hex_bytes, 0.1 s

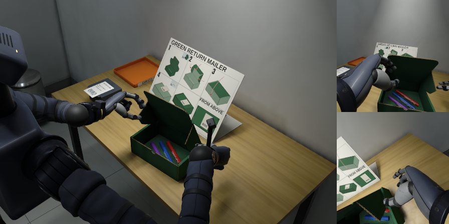R 146 828 866, -27 54 79, 94 31 11, 48, tips 15 3 124, 15 90 126, 7 43 74, -10 40 66, -21 39 60. L -95 735 950, 80 60 10, -19 40 -89, 30, tips 15 -25 124, 24 -69 126, 6 -70 125, -10 -40 66, -21 -39 60. Base. Camera 963, 0 61 79, 100 -1 0

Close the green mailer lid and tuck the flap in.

87A85D83B8FE75482E8058008008008008008008008008008008008008008008008D67CF7D37AE77791EB15800800800800800800800800800800800800800800800800800800
